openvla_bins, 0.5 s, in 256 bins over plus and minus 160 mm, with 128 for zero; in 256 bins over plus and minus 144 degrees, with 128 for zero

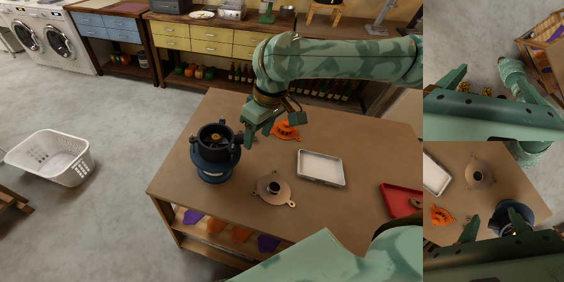R 120 -8 485, 0 66 75, -77 48 -43, 62. L -508 76 222, 0 67 74, 92 -29 26, 110. Base. Head -23 48. Camera 574, 0 -67 -74

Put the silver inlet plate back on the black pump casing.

184 196 168 128 101 98 143 128 128 128 128 128 128 255 128 128 128 128 128
